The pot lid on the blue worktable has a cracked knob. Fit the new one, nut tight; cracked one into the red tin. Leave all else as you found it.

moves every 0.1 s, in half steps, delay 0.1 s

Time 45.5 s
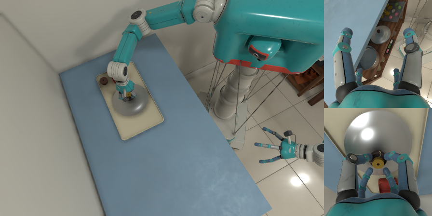C565 R444723376500600500424500565039t500474623i527500623m500526623r473500623e465671445 L601724306428561534518469593126t500573623i573500623m500427623r427500623e695690334

R501498502498606501500
R501498502499598503500
R501498502501560502500
R500496500500522500500
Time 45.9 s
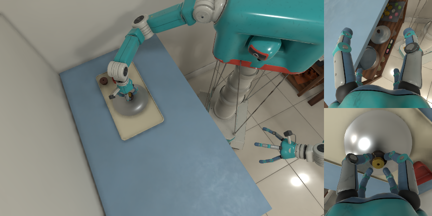C565 R444723376500600500488500599039t500474623i527500623m500526623r473500623e468677444 L601724306428561534518469593126t500573623i573500623m500427623r427500623e695690334

hold
R501498502
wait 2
Rt500504500i496500500m500495500r505500500
R501500502
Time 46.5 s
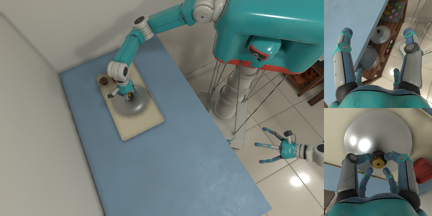C565 R444723376500600500492500600039t500474623i527500623m500526623r473500623e468678444 L601724306428561534518469593126t500573623i573500623m500427623r427500623e695690334

Rt500504500m500495500r505500500
R500500500t500504500i496500500m500495500r505500500
R500500500t500504500i496500500m500495500r505500500
Rt500504501m500495500r505500500
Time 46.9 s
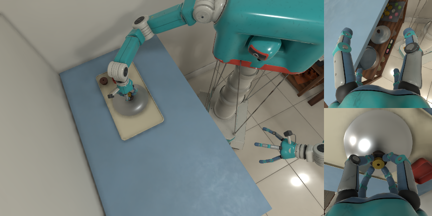C565 R444724376500600500492500600028t500479623i522500623m500520623r480500623e468678444 L601724306428561534518469593126t500573623i573500623m500427623r427500623e695690334

R501500502t500504501i496500501m500495500r505500500
R501500502500498500500t500505500i496500500m500500499r505500500
R501502502502494499500t500500499i495500500m500501499r501500499
R501502502502484499500t500505497i494500497m500492497r507500497
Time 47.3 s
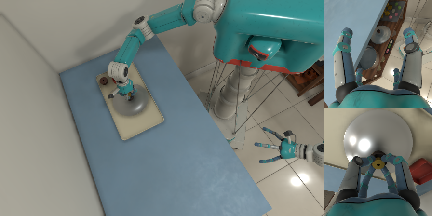C565 R444724376500600500490500600023t500483624i519500624m500519623r483500624e468678444 L601724306428561534518469593126t500573623i573500623m500427623r427500623e695690334

R501502502500448500500t500511494i485500492m500482492r515500491
R501502502499412498500t500517491i477500486m500475486r523500486
R500502500499396498500t500517491m500475486r524500486
R500502500500392500500
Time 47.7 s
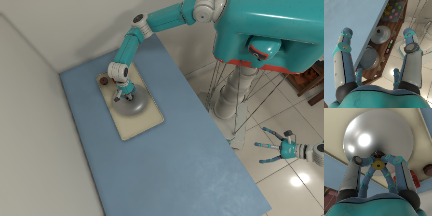C565 R444724376500600500446500584019t500484622i518500622m500517622r485500622e467676444 L601724306428561534518469593126t500573623i573500623m500427623r427500623e695690334

R500502500500392500500
R500500500499394498500
R500500500499392498500
R500502500500392500500
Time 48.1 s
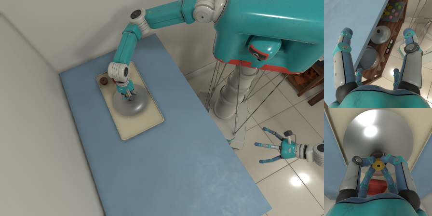C565 R444724376500600500402500519019t500484623i517500622m500517623r485500622e465670445 L601724306428561534518469593126t500573623i573500623m500427623r427500623e695690334

R500500500500392500500
R500500500501392497500
R502500499501394497500
R502500499500394500500
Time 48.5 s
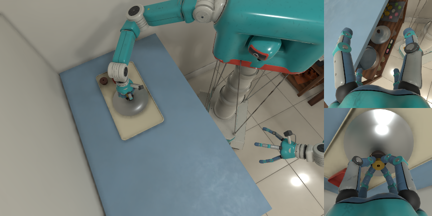C565 R444724376500600500419500441019t500484623i517500622m500517623r485500622e463665446 L601724306428561534518469593126t500573623i573500623m500427623r427500623e695690334

R503500501500392500500
R503500501499392498500
R501500502501392497500
R501500502502394499500
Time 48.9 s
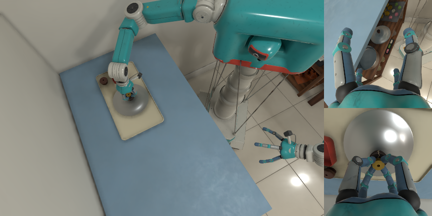C565 R444724376500600500487500401019t500484623i517500622m500517623r485500622e462661446 L601724306428561534518469593126t500573623i573500623m500427623r427500623e695690334

R501500502500394500500
R501500502500392500500
R502500504502392499500
R502500504502392499500
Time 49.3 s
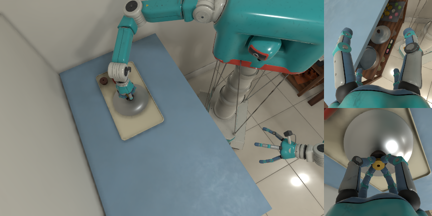C565 R444724376500600500570500429019t500484623i517500622m500517623r485500622e461657445 L601724306428561534518469593126t500573623i573500623m500427623r427500623e695690334

R501500502500392500500
R499500503500392500500
R499500503502394499500
R499500503502394499500
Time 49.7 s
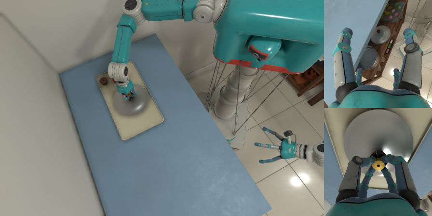C565 R444724376500600500600500492019t500484623i517500622m500517623r485500622e461655445 L601724306428561534518469593126t500573623i573500623m500427623r427500623e695690334

R499500503500392500500
R499500503500392500500
R498500501500392500500
R498500501500400500500
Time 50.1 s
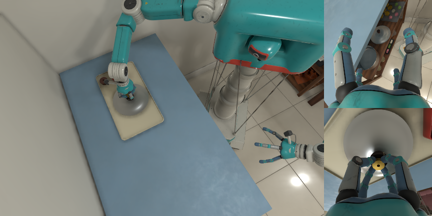C565 R444724376500600500575500567019t500484623i517500622m500517623r485500622e460653444 L601724306428561534518469593126t500573623i573500623m500427623r427500623e695690334

R498500501500438500500
R498500501500478500500
hold
hold
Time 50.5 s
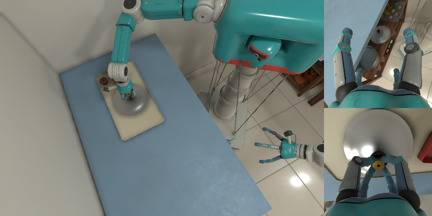C565 R444724376501600500544500590019t500484623i517500622m500517623r485500622e460652444 L601724306428561534518469593126t500573623i573500623m500427623r427500623e695690334

R498498501t500512494i483501491m500481491r518501490
Rt500504498i494500497m500493497r506500497
R498496501t500499500i501500500m500501500r499500500
R498496501500508500500t500498500i502500500m500502500r498500500
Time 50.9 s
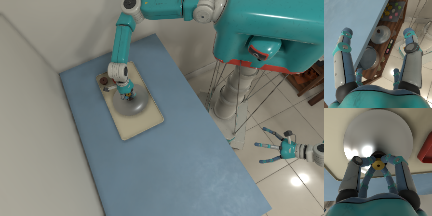C565 R444724376501600500544500590021t500483623i518500622m500517623r484500623e460651444 L601724306428561534518469593126t500573623i573500623m500427623r427500623e695690334

R498496501500546500500t500497500i503500500m500503500r497500500
R500494500499588503500t500496500i504500500m500504500r497500500
R500494500499604503500t500493500i507500500m500508500r491500500
R501494502500608500500t500494500i505500500r491500500
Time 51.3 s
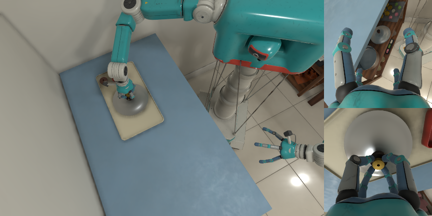C565 R444724376500600500584500554031t500478623i523500623m500523623r479500623e460652444 L601724306428561534518469593126t500573623i573500623m500427623r427500623e696690334

R501494502500608500500m500504500r494500500
R501494502500608500500t500498500
R500494500500608500500
R500496500500608500500i501500501
